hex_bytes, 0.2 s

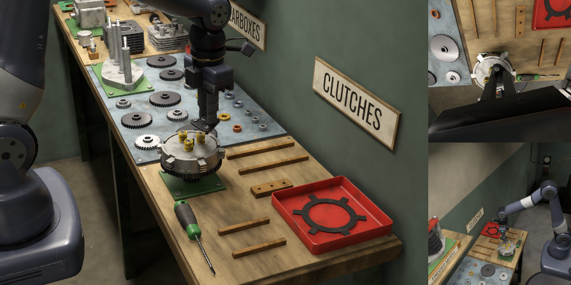R -12 543 1032, 0 100 -1, 58 -1 -81, 17. Base. Camera 715, 0 51 86, 100 0 0

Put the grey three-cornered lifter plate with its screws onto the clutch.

73C7058547F88059FBE5D800800800
